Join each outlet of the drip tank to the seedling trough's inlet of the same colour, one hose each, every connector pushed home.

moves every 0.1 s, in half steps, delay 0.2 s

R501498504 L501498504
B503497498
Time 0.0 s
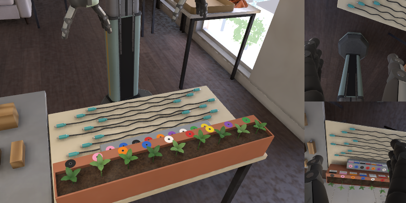C541 R449589446501600500584499555126t500425645i523574647m500574647r477574647e401499502 L544591504500600500416500445126t500576645i523426647m500426647r477426647e578498570

B509491494
B518481488
B527472483
B534464478
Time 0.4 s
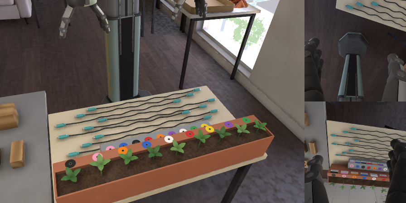C541 R446588443500600500585500553126t500425645i523574647m500574647r477574647e398499498 L542591499500600499415499447126t500576645i523426647m500426647r477426647e576498562

L494502492 B539459474
B541456473
B543454471
B543454471
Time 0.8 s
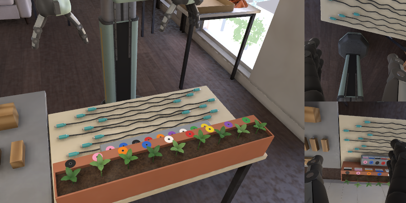C541 R430589423500600501588499548126t500425645i523574647m500574647r477574647e388499486 L529592473500600500412500452126t500576645i523426647m500426647r477426647e569498541

B539458474
R501498503 B534464478
B529469481
B521478486
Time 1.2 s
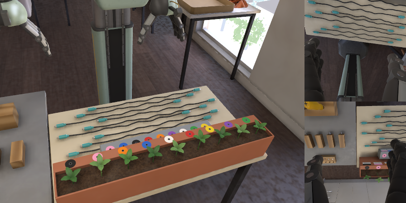C541 R405589401501600501592499539126t500425645i523574647m500574647r477574647e367499465 L509592442500600500408500461126t500576645i523426647m500426647r477426647e554498501

B512488492
hold
hold
hold
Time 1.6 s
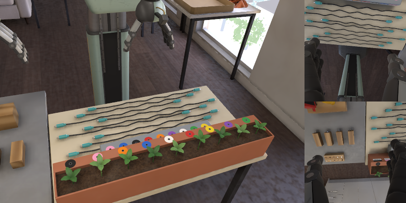C541 R397589394501600501593499537126t500425645i523574647m500574647r477574647e361498460 L502592432500600500407500463126t500576645i523426647m500426647r477426647e549498491

hold
hold
hold
hold
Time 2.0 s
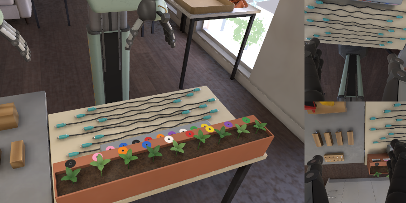C541 R398588395501600500593499537126t500425645i523574647m500574647r477574647e362499460 L503591433500600500407500463126t500576645i523426647m500426647r477426647e549498491

hold
hold
hold
R499502502 L499502502
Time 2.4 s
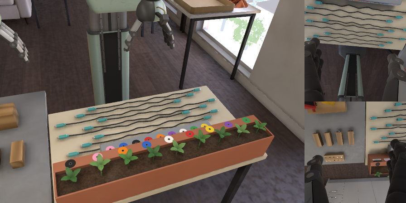C541 R398589395501600500593499537126t500425645i523574647m500574647r477574647e362499460 L503591433500600500407500463126t500576645i523426647m500426647r477426647e549498491

R499510502e504512495 L499512502e497514497
R501518503e506522496 L501518503e497522497
R503516503e506520496 L503518503e498522499
R503506503
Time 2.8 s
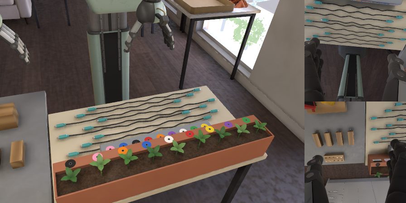C541 R398590395501600500593499537126t500425645i523574647m500574647r477574647e362500460 L503593433500600500407500463126t500576645i523426647m500426647r477426647e549499491

hold
hold
hold
hold
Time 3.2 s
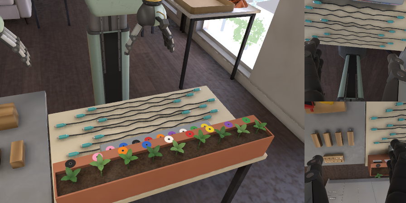C541 R398592395501600500593499537126t500425645i523574647m500574647r477574647e362502460 L503595433500600500407500463126t500576645i523426647m500426647r477426647e549502491

hold
Ri500506498r500506498
Ri500516492r500516492
R501496504i500516491r500516491
Ri500523485r500523485
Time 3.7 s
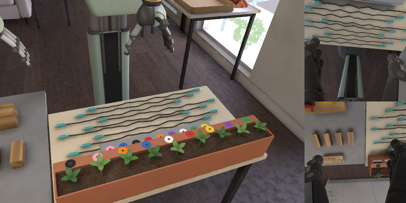C541 R398592395501600500593499537126t500425645i523575646m500574647r477575646e362502460 L503595433500600500407500463126t500576645i523426647m500426647r477426647e549502491

Ri500516489r500516489
Ri500512491r500512491
R501498503
hold
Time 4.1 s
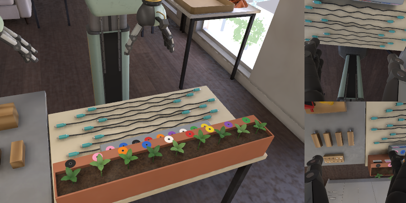C541 R398592395501600500593499537126t500424645i523600632m500574647r477600632e362502460 L503595433500600500407500463126t500576645i523426647m500426647r477426647e549502491

hold
Li500495498r500495498
Li500485492r500485492
Li500483491r500483491
Li500477486r500477486
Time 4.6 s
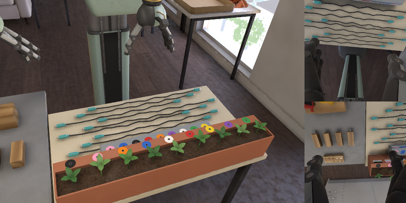C541 R398592395501600500593499537126t500424645i523603629m500574647r477603629e362502460 L503595433500600500407500463126t500576645i523424646m500426647r477424646e549502491

hold
Li500489491r500489491
hold
Li500496497r500496497
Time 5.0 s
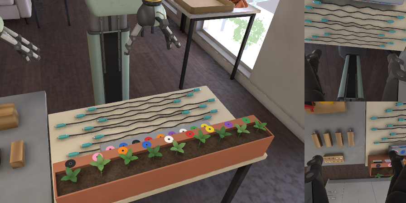C541 R398592395501600500593499537126t500424645i523603629m500574647r477603629e362502460 L503595433500600500407500463126t500576645i523400632m500426647r477400632e549502491

Rt500502500m500498500 L503500503t500498500i500497497m500502500r500497497
Rt500505500m500495500 L508504507498494506500t500494500m500506500
Rt500509500m500492500 L519508511496486511500t500491500m500509500
Rt500510500m500490500 L536516517496476518500t500490500i500499499m500510500r500499499
Rt500510500m500489500 L547522523493470525500t500490500m500510500
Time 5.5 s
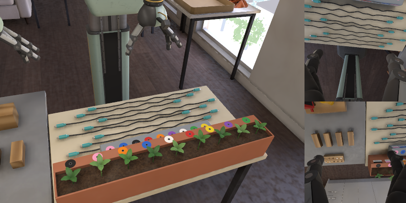C541 R398592395501600500593499537125t500428645i523603629m500570647r477603629e362502460 L504596434497600499408497460124t500572645i523398630m500430647r477398630e551502491

Rt500509500m500489500 L554528527492464529500t500491500m500511500
Rt500507499m500489499 L556528528492462529500t500493500m500511500
Rt500506499m500489499 L556530528491462531500t500494500m500511500
Rt500506500m500489500 L554528527491462531500t500494500m500511500
